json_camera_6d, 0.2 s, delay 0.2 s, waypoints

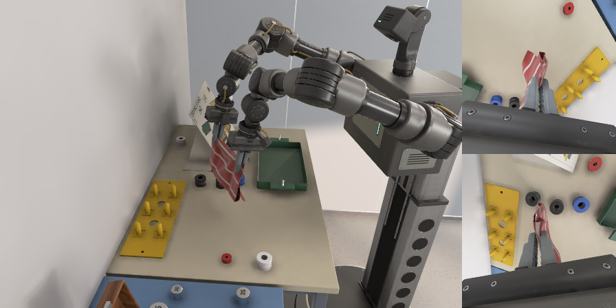R -54 -56 1356, -21 89 41, 91 2 42, 7. L 27 46 1177, -21 89 41, -91 -2 -41, 4. Base. Camera 838, 0 -87 -49
{"right": {"position": [-0.054, -0.056, 1.356], "rotation": [-0.362, -0.461, 0.810, 0.908, 0.022, 0.418], "gripper": 0.007}, "left": {"position": [0.027, 0.046, 1.177], "rotation": [0.358, 0.457, -0.814, -0.910, -0.024, -0.414], "gripper": 0.004}, "base": [0.000, 0.000, 0.000]}

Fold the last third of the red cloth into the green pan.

{"right": {"position": [-0.053, -0.056, 1.356], "rotation": [-0.356, -0.460, 0.813, 0.909, 0.032, 0.416], "gripper": 0.005}, "left": {"position": [0.028, 0.046, 1.176], "rotation": [0.357, 0.463, -0.812, -0.909, -0.027, -0.415], "gripper": 0.002}, "base": [-0.065, 0.007, -0.219]}
